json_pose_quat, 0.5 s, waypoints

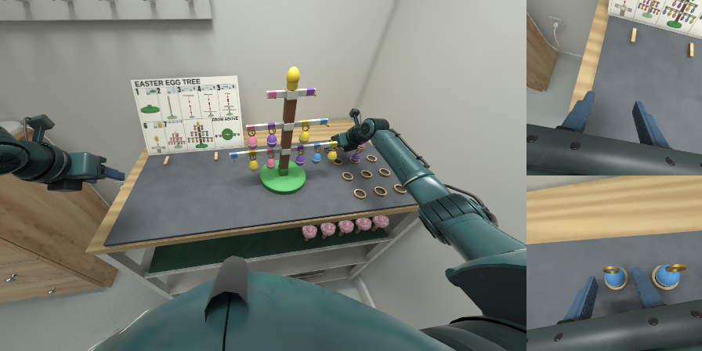R 684 -391 913, 67 13 -73, 19 -98 -1, 50. L 479 339 1026, 57 0 -82, -1 -100 0, 56. Base. Camera 110 -12 1340, 71 -10 -70, -14 -99 0
{"right": {"position": [0.684, -0.391, 0.913], "rotation": [0.038, -0.926, -0.088, -0.365], "gripper": 0.050}, "left": {"position": [0.479, 0.339, 1.026], "rotation": [0.000, 0.955, -0.004, 0.296], "gripper": 0.056}, "base": [0.000, 0.000, 0.000]}

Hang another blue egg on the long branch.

{"right": {"position": [0.697, -0.388, 0.901], "rotation": [0.037, -0.926, -0.089, -0.365]}, "left": {"rotation": [0.000, 0.954, -0.009, 0.299]}}
